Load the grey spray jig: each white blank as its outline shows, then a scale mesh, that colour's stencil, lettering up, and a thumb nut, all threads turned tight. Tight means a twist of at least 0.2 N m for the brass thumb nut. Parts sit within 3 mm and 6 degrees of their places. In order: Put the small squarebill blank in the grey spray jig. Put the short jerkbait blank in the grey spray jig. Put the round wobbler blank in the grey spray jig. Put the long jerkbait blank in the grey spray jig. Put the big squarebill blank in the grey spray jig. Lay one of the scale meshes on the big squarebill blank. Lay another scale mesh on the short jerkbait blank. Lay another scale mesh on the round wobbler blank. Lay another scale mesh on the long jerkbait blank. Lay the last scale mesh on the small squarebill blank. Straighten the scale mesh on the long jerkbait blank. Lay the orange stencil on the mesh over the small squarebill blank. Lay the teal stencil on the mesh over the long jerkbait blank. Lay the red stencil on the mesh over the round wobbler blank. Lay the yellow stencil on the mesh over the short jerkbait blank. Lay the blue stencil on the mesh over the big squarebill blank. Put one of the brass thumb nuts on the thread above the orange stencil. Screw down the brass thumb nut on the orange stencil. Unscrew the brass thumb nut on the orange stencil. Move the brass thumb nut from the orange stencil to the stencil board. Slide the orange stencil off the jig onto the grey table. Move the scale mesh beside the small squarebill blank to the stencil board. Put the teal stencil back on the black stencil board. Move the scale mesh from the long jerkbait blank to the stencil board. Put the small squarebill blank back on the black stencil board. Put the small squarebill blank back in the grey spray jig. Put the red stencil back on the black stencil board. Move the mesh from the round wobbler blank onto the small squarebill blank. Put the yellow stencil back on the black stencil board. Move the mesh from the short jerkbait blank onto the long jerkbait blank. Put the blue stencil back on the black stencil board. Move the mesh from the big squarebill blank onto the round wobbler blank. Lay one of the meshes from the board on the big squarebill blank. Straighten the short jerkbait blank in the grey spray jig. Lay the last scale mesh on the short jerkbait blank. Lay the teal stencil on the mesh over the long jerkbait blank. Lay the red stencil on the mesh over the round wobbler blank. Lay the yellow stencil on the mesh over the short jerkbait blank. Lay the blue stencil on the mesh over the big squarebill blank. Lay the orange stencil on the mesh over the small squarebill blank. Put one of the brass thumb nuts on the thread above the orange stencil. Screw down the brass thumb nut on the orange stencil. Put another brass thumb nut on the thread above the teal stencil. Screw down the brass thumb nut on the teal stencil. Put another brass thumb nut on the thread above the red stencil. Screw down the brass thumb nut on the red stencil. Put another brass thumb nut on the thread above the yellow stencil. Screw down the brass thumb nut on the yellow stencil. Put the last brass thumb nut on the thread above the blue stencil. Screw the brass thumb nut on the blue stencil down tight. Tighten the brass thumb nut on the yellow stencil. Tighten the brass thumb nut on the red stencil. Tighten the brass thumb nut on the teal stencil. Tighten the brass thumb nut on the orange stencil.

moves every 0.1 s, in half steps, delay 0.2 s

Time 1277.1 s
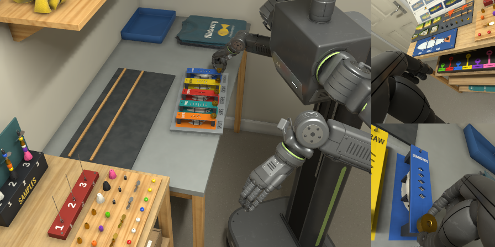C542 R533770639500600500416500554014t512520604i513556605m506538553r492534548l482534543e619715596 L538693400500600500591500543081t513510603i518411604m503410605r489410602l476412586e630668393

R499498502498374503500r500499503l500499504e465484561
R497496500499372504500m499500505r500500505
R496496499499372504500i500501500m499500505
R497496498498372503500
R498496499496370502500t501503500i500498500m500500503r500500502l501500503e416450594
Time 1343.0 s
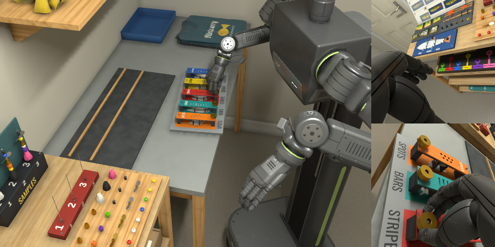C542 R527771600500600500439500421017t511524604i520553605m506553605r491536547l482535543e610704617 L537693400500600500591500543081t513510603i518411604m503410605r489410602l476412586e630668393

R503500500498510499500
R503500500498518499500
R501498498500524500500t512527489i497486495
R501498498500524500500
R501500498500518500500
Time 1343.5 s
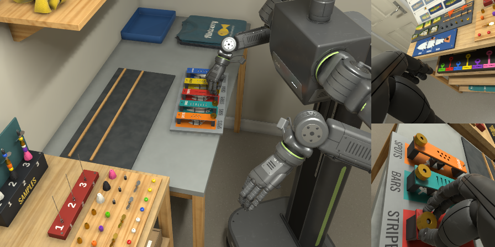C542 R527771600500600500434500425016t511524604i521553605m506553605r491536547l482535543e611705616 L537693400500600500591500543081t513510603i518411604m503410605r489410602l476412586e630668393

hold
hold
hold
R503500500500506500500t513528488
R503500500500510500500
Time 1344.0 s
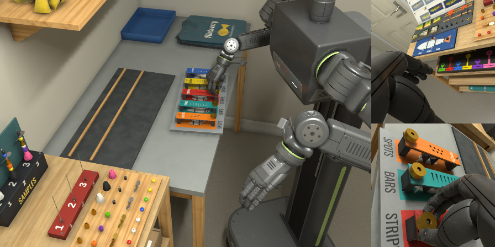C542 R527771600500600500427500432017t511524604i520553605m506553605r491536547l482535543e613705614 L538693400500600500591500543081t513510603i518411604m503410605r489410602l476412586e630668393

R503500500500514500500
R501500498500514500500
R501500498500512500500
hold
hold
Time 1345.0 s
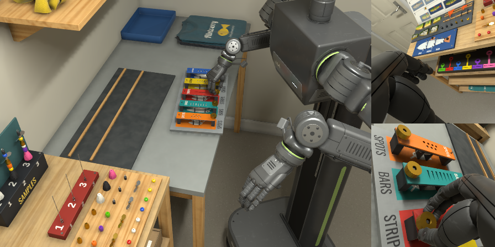C542 R527771600500600500420500440017t512524604i520553605m506553605r491536547l482535543e615706611 L538693400500600500591500543081t513510603i518411604m503410605r489410602l476412586e630668393

hold
Rt514528488
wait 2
R501500498498502499500t508515496i498493498m499493498
Rt499500500i500499500m500499500
Rt500499500i500501500m500501500
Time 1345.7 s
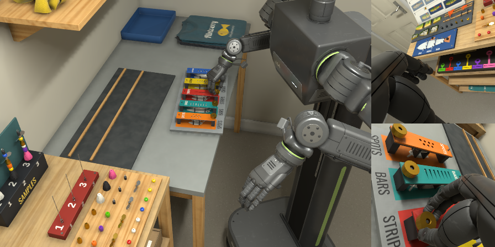C542 R527770600500600500418500443017t512524604i520554605m506553605r491536547l482535543e616707610 L538693400500600500591500543081t513510603i518411604m503410605r489410602l476412586e630668393

R503500500t501499500i500502500m500502500
Rt502499500i500502500m500502500
Rt502498500i500503500m500503500
Rt502492499i500508500m500509499r500498502l500500501
Rt501492500i500508500m500510499r500499503l501498503
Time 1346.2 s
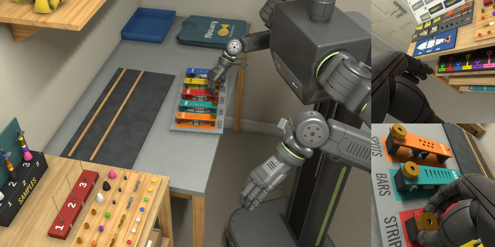C542 R528770600500600499417500444023t512521605i520557605m506556606r491536547l482535543e616707610 L538693400500600500591500543081t513510603i518411604m503410605r489410602l476412586e630668392

Rt500494500m500507500r500498506l500498504
Rt500498500m500502500l500499502
R500494500r500500503l500500501e499504494
R500484500r500500502l501500501e503506490
R500476497500496500500r500500502e503506490
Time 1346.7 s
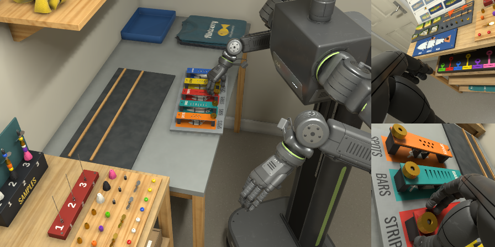C542 R528770600500600499417500444039t512514604i520564605m506565605r491534553l482533547e616707610 L538693400500600500591500543081t513510603i518411604m503410605r489410602l476412586e630668392

R499476494500490500500l500500501e499506494
R498480486500480500500l500500501e491504506
R495486476500464500500l500500501e478498523
R494492468500450500500l500500501e463494540
R493496462500438500500l500500502e449492549
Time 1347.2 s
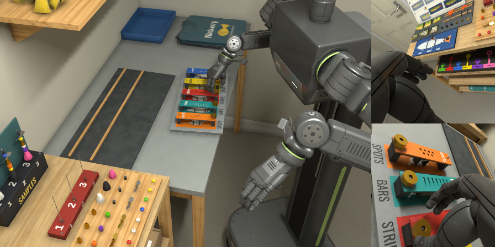C542 R527766597500600499424500435038t513514604i520564605m506565605r491534555l482533548e615708610 L538693400500600500591500543081t513510603i518411604m503410605r489410602l476412586e630668393

R492498460498430499500e439492552
R492498460498428499500
R493498462500426500500e423484558
R494498461499426502500e418482554
R494500461499430502500e417484548
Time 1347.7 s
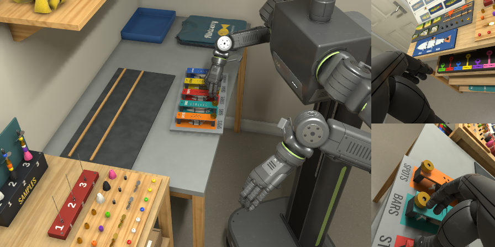C542 R526765589501600500465500406038t513514604i520564605m506565605r491534555l482533550e602706620 L538693400500600500591500543081t513510603i518411604m503410605r489410602l476412586e630668393

R494500461499436502500e414478546
R495502466500450500500e419472542
R496504475500464500500e434472533
R499506484498478499500e456482520
R500504493
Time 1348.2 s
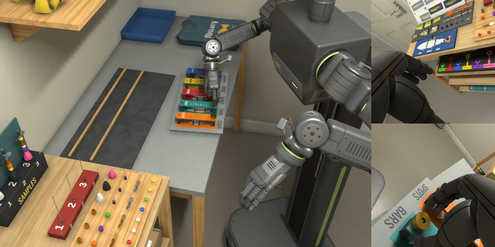C542 R524766581500600500508500400038t513514604i520564605m506565605r491534555l482533550e585701630 L537693400500600500591500543081t513510603i518411604m503410605r489410602l476412586e630668393

hold
hold
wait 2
R501504498
R501508498502502501500
R503514500
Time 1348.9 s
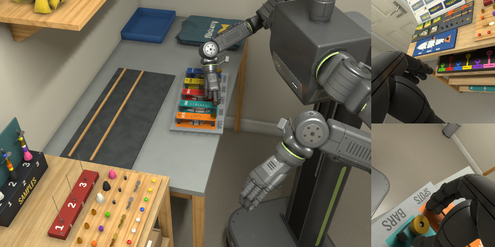C542 R524766580500600499512499401038t513514604i520564605m506565605r491534555l482533550e582700631 L538693400500600500591500543081t513510603i518411604m503410605r489410602l476412586e630668393

R503518500
R502518501
R502516501
hold
hold
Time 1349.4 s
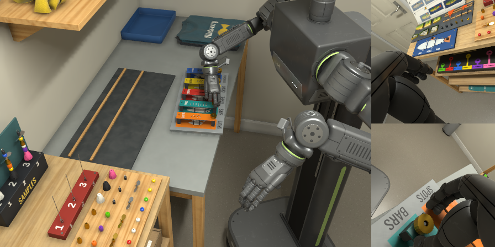C542 R525770580500600500512500401038t513514604i520564605m506565605r491534555l482533550e582701630 L538693400500600500591500543081t513510603i518411604m503410605r489410602l476412586e630668393

R500500500
Rt500502500i500497500m500497500
Rt500508500i500491500m500492500
Rt500512500i500488500m500488500
Rt500511500i500488500m500488500
Rt500509500i500494500m499495500
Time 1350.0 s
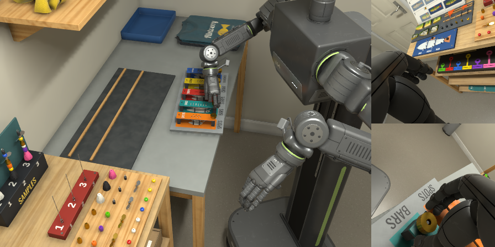C542 R525770580500600500512500401029t513518604i520559606m506560605r491534555l482533550e582702630 L538693400500600500591500543081t513510603i518411604m503410605r489410602l476412586e630668393

Rt500503499i499497499m499498499
Rt501514496i498493497m499494497r500500499l501500498
Rt503524491i498488495m500489495r500500497
Rt503527489i498486495m500488494
Rt503527489i498485495m499487494l501500498
Rr500500498l501500498
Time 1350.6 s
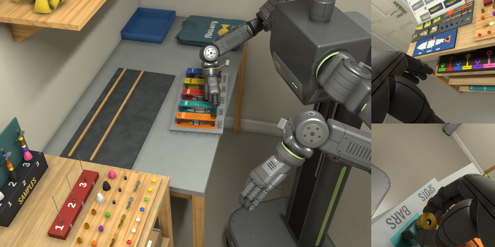C542 R525770580500600500512500401018t513523604i520553605m505554605r492534553l482533549e582702630 L538693400500600500591500543081t513510603i518411604m503410605r489410602l476412586e630668393

Rt500519494i498489497m499490497r500500498
Rt500518494r500500498l500500498
Rr500500498l500500498
Rr500500498
hold
Rr500501498l500501498
R500500500500504500500
R500500500500512500500
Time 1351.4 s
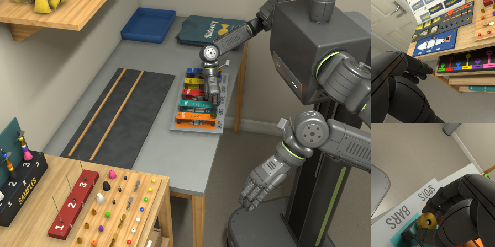C542 R525770580500600500511500401017t513523604i521553606m504553606r492534549l482533544e582702630 L538693400500600500591500543081t513510603i518411604m503410605r489410602l476412586e630668393

R500500500500522500500
R502500501500530500500t500521493i497489496m500490495r500501499l500501500
R500500500500536500500t501523491i497488495m500489494
R499500502500540500500t501519494i498490497m500490496
R499500502500540500500t503522492i498489496m500489495r499501499
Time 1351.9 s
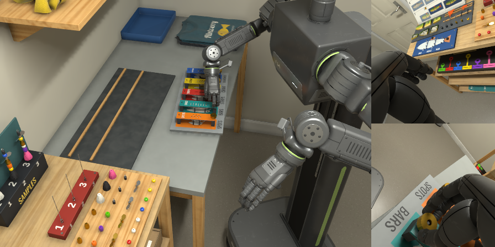C542 R525770580500600500495500400017t511523604i520552605m505554605r492535547l482535543e587702629 L538693400500600500591500543081t513510603i518411604m503410605r489410602l476412586e630668393

R499500502500540500500t505524491i498488496m500487495
R499500502500540500500t507527489i497487495m499485493
R499500502500542500500
R499500502502538501500
R499500502502534501500t508526490
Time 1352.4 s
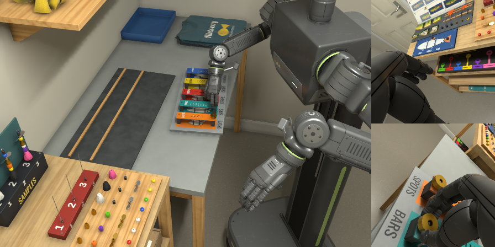C542 R525770579501600500466500406017t509524604i520551605m505554606r491536547l482535543e596704625 L538693400500600500591500543081t513510603i518411604m503410605r489410602l476412586e630668392

R498500503500524500500
R496500502500514500500
hold
hold
R498500503
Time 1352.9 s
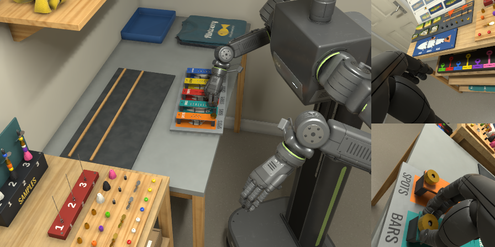C542 R525770579500600500452500413017t510524604i520551605m505554605r491536547l482535543e601705622 L538693400500600500591500543081t513510603i518411604m503410605r489410602l476412586e630668392

hold
R498500503500502500500
R498500503500508500500t508526489
R498500503500514500500
R498500503500522500500
R498500503500528500500
R498500503500532500500
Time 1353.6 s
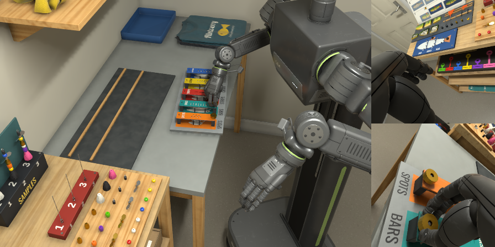C542 R525770579500600500447500415016t511524604i520551605m505554606r491536547l482535543e603706621 L538693400500600500591500543081t513510603i518411604m503410605r489410602l476412586e630668393

R499500502502532501500
R499500502502530501500
R498500503500526500500
hold
R498500503500508500500
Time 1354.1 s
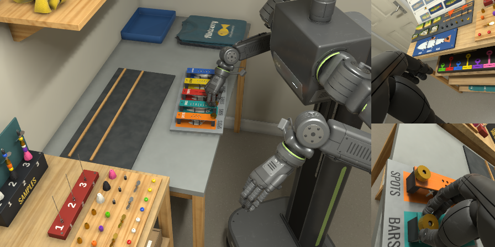C542 R525770579500600500430500428016t511524604i520551605m505555606r491536547l482535543e609708614 L538693400500600500591500543081t513510603i518411604m503410605r489410602l476412586e630668393

hold
Rt509526489m499484492
hold
hold
R498500503500508500500
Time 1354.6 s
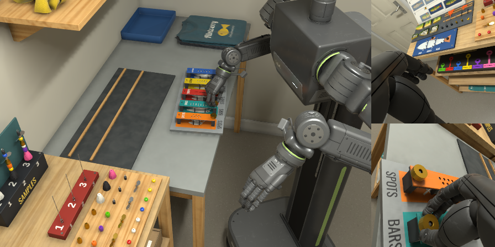C542 R525770579500600500427500432016t510524604i519551605m505555606r491536547l482535543e610709613 L538693400500600500591500543081t513510603i518411604m503410605r489410602l476412586e630668393

R498500506500516500500
R498500506500522500500
R499500504500522500500
R498500503500516500500
hold
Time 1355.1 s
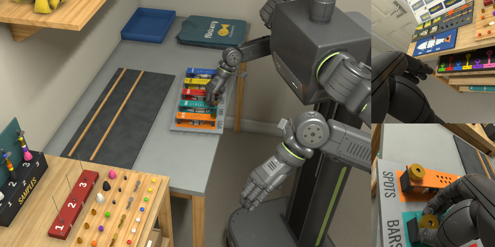C542 R525770579500600500421500438016t512524604i520551605m505555605r491536547l482535543e613711609 L538693399500600500591500543081t513510603i518411604m503410605r489410602l476412586e630668393

hold
hold
hold
R499500504502504501500
R498500506502506501500
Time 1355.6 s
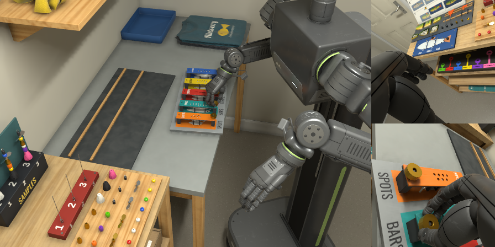C542 R525770579500600499418500442017t512524604i520551605m505555605r491536547l482535543e613711608 L538693399500600500591500543081t513510603i518411604m503410605r489410602l476412586e630668393

R498500506500506500500
R498500506500506500500
hold
hold
hold
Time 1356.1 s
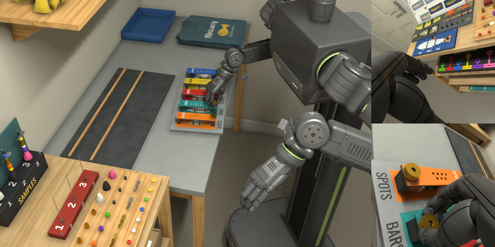C542 R525770579500600500417500445017t512524604i520551605m505555605r491536547l482535543e614712606 L538693399500600500591500543081t513510603i518411604m503410605r489410602l476412586e630668393

R500500503500500500500
hold
hold
hold
R500500503500500500500
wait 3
Rt507524491
R499500504498502499500t504512497i499494498m500492497
R498500506500504497500t500499500i500501500m500499500
Rm500501500
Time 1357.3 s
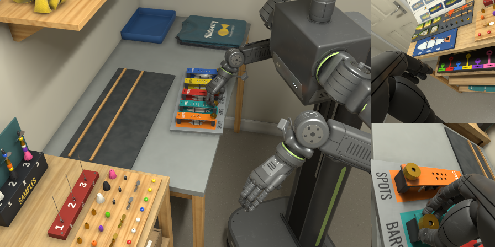C542 R525770579499600500417499444017t512524604i520551605m504555605r491536547l482535543e614712606 L538693400500600500591500543081t513510603i518411604m503410605r489410602l476412586e630668393

Rt500499500i499502500m500502500
Rt500498500i499501500m500502500
Rt500497500i499502500m500503500
Rt501492500i499510499m500508500r500500501l500499503
Ri499512499m500507499r500498505
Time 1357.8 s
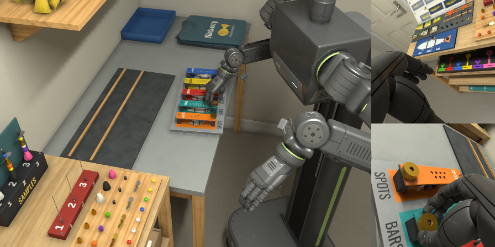C542 R525770580500600499416500446023t511521604i520555606m504558606r491536547l482535543e614712606 L538693400500600500591500543081t513510603i518411604m503410605r489410602l476412586e630668393

Ri500509499r500499504l501498503
Ri500502500m501501500r500499506l501498503
R500494500i501499500
R500482500r500499504
R500474497500496500500r500500502l500500501
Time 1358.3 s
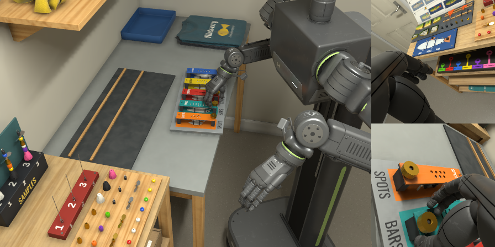C542 R525770580501600499416500446039t512514604i519566605m505565605r491534552l482532547e614712606 L538693400500600500591500542081t513510603i518411604m503410605r489410602l476412586e630668393

R499474492500488500500
R496480482500476500500l500500501
R494488468499458502500
R492492460499444502500l501501501
R492496454499432502500
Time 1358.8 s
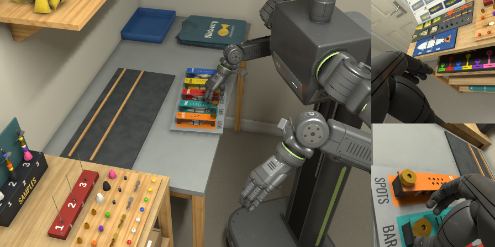C542 R524766578501600500421500438039t512514604i520565605m505564606r491534555l482532549e611710611 L538693400500600500591500543081t513510603i518411604m503410605r489410602l476412586e630668393

R492498454500426500500e408490561
R492500454498424499500
R492500454498426499500
R493500455500432500500
R495502459500444500500
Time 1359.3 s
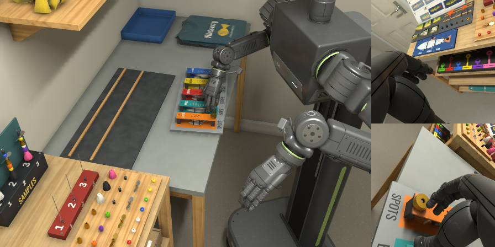C542 R523765567500600500461500408039t512514604i520565605m505564606r491534555l482533550e592708623 L538693400500600500591500543081t513510603i518411604m503410605r489410602l476412586e630668393

R496504468499460502500
R497504480497476500500
R500504490
R500502497500496500500
hold
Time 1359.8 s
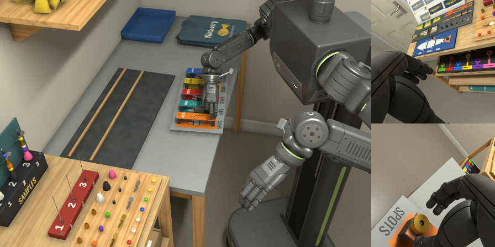C542 R521766560500600500494500400039t512514604i520565605m505564606r491534555l482533550e579709625 L537693400500600500591500543081t513510603i518411604m503410605r489410602l476412586e630668393

hold
hold
R502502501
R502508501
R502514501
R502518501
